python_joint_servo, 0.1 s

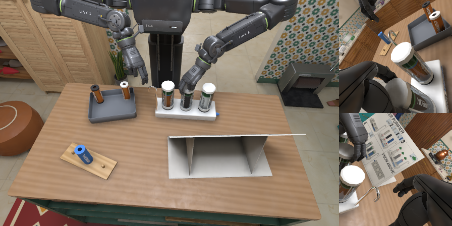R joints 111 45 -104 128 72 -58 56, 447 -61 248, 0 0 -100, 82 57 0, 70, tips 13 -2 105, 20 80 106, 6 80 106, -8 34 55, -18 33 50. L joints 119 58 -131 131 74 -35 28, 423 138 166, -1 2 -100, -63 78 2, 49, tips 12 -10 105, 20 -71 105, 5 -72 105, -8 -33 49, -18 -34 45. Torso joints 741. Base. Camera 1012 85 775, -59 -3 -80, -7 100 2
right.servo_j([1.944, 0.783, -1.818, 2.231, 1.261, -1.012, 0.979])
right.gripper.move(0.070)
right.move_thumb(0.013, -0.002, 0.105)
right.move_index(0.020, 0.080, 0.106)
right.move_middle(0.006, 0.080, 0.106)
right.move_ring(-0.008, 0.034, 0.055)
right.move_little(-0.018, 0.033, 0.050)
left.servo_j([2.071, 1.004, -2.279, 2.282, 1.293, -0.610, 0.484])
left.gripper.move(0.049)
left.move_thumb(0.012, -0.010, 0.105)
left.move_index(0.020, -0.071, 0.105)
left.move_middle(0.005, -0.072, 0.105)
left.move_ring(-0.008, -0.033, 0.049)
left.move_little(-0.018, -0.034, 0.045)
torso.move(0.741)
base.move(0.000, 0.000, 0.000)

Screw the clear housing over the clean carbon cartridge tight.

right.servo_j([1.945, 0.782, -1.818, 2.227, 1.264, -1.012, 0.976])
right.move_thumb(0.013, -0.003, 0.105)
right.move_middle(0.006, 0.080, 0.105)
right.move_ring(-0.008, 0.034, 0.056)
left.servo_j([1.876, 1.019, -2.062, 2.085, 1.947, -0.719, -0.574])
left.gripper.move(0.034)
left.move_thumb(0.015, -0.041, 0.097)
left.move_index(0.019, -0.053, 0.102)
left.move_middle(0.005, -0.054, 0.101)
left.move_ring(-0.008, -0.034, 0.048)
left.move_little(-0.018, -0.035, 0.043)
